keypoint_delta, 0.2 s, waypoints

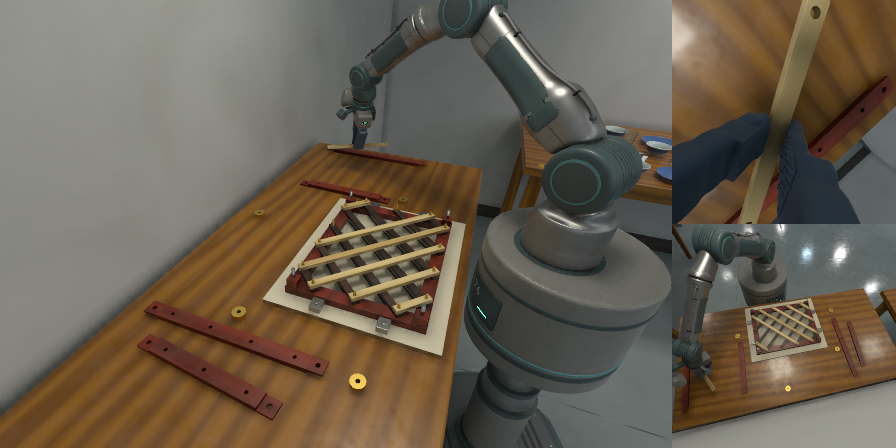R 80 481 1218, -5 96 28, -15 -29 95, 14. Base. Camera 576, 1 56 83, 100 -2 0

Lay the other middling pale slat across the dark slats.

R518496445477499494451502473 B500499500
